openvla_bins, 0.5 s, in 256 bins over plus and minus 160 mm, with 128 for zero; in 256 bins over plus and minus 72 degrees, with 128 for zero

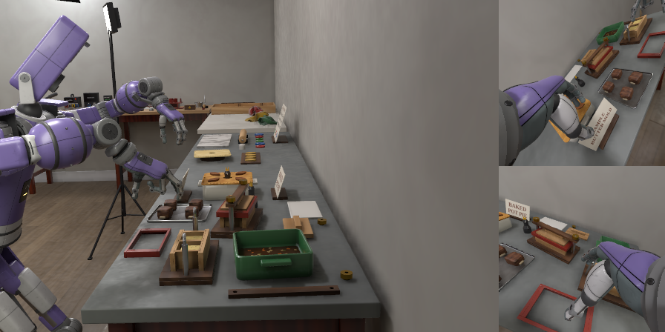R -247 77 1346, 3 85 52, 100 -2 -2, 96, tips 15 -12 123, 24 106 124, 7 106 125, -10 40 66. L -282 -93 1836, 2 98 19, -85 -9 52, 54, tips 15 -12 125, 24 -81 125, 7 -81 125, -10 -40 66. Base. Camera 490, -3 -98 -20

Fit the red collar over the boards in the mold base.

105 187 156 97 128 127 255 128 128 128 128 128 128 128 128 128 128 128 128 128 128 128 128 128 128 145 128 128 128 128 128 128 128 128 128 128 128 128 128 128 128
